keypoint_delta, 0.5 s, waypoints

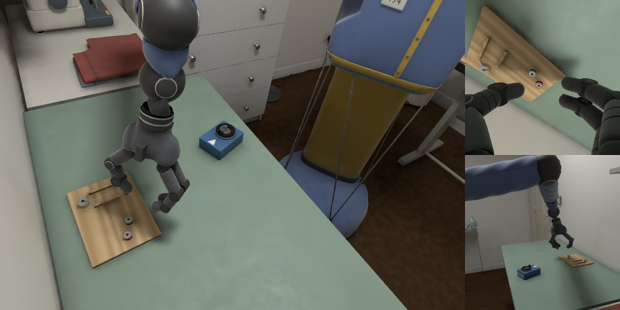R -134 542 377, -17 95 -24, 94 9 -33, 54, tips 0 -39 163, 15 37 165, -15 37 164. Camera 1433, 8 72 69, 99 -10 0

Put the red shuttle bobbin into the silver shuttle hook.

R450531424541517549534506556t500500500i500500500m500500500
